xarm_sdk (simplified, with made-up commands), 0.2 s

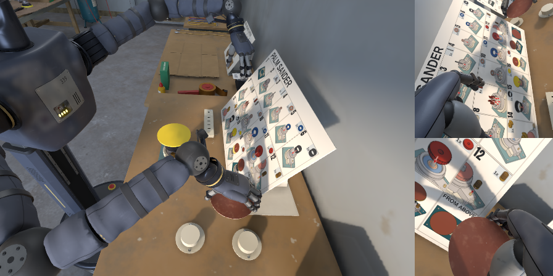R 664 -118 127, 5 1 -100, 98 21 5, 96, tips 16 -23 117, 21 113 120, 4 111 123, -13 109 120, -27 101 104. L 601 361 274, 0 0 -100, -64 77 0, 96, tips 15 12 123, 24 -105 124, 7 -107 125, -10 -40 66, -21 -39 59. Base. Camera 624 -430 656, -10 70 -70, 98 20 6
right.set_servo_cartesian([664.1, -118.0, 127.0, 177.3, 0.0, 102.3])
right.set_gripper_position(850)
right.move_thumb(15.6, -22.5, 116.7)
right.move_index(21.4, 113.4, 120.1)
right.move_middle(3.8, 110.7, 123.0)
right.move_ring(-12.9, 109.1, 120.1)
right.move_little(-27.4, 101.3, 103.8)
left.set_servo_cartesian([600.7, 361.3, 273.7, 179.8, 0.1, -139.9])
left.set_gripper_position(850)
left.move_thumb(15.5, 12.3, 122.9)
left.move_index(23.8, -105.5, 123.9)
left.move_middle(6.6, -106.5, 125.0)
left.move_ring(-10.1, -40.4, 66.0)
left.move_little(-21.1, -38.7, 59.4)
base.move(0.0, 0.0, 0.0)

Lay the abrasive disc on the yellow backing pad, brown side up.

right.set_servo_cartesian([618.1, -76.2, 132.9, 177.7, -0.1, 103.8])
right.move_thumb(15.2, -21.3, 117.1)
right.move_index(21.1, 109.8, 121.5)
right.move_middle(3.8, 109.3, 123.3)
right.move_ring(-12.7, 108.8, 120.6)
right.move_little(-28.1, 104.4, 101.6)
left.set_servo_cartesian([600.9, 361.5, 273.5, 179.8, 0.1, -139.9])
left.move_thumb(15.4, 12.4, 122.9)
left.move_index(23.9, -105.5, 123.9)
left.move_middle(6.5, -106.5, 124.8)
left.move_ring(-10.2, -40.4, 66.1)
left.move_little(-21.0, -38.9, 58.6)
base.move(0.1, 0.0, 0.0)
